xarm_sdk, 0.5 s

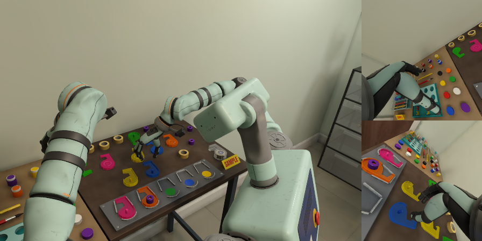R 547 -118 69, 0 1 -100, 71 71 0, 34, tips 13 16 104, 18 63 105, 3 63 105. L 576 203 254, 0 0 -100, -100 0 0, 81, tips 13 10 103, 18 -89 104, 3 -90 105. Base. Camera 88 579 689, 38 -78 -49, -88 -47 6
right.set_servo_cartesian([547.2, -117.6, 68.9, 179.9, -0.4, 134.9])
right.set_gripper_position(358)
right.move_thumb(12.8, 16.3, 104.4)
right.move_index(17.6, 62.7, 105.2)
right.move_middle(3.0, 63.0, 105.1)
left.set_servo_cartesian([576.1, 203.3, 253.9, 179.9, 0.0, -90.0])
left.set_gripper_position(850)
left.move_thumb(12.7, 10.3, 103.3)
left.move_index(17.8, -89.1, 104.2)
left.move_middle(3.4, -89.6, 105.2)
base.move(0.0, 0.0, 0.0)

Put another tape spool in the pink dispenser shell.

right.set_servo_cartesian([616.2, -214.4, 68.3, 180.0, -0.1, 134.9])
right.set_gripper_position(355)
right.move_thumb(13.0, 16.1, 104.4)
right.move_index(17.3, 62.4, 105.1)
right.move_middle(3.0, 63.1, 105.0)
left.set_servo_cartesian([576.2, 203.1, 253.8, 179.9, 0.1, -90.0])
base.move(0.1, 0.2, 0.0)
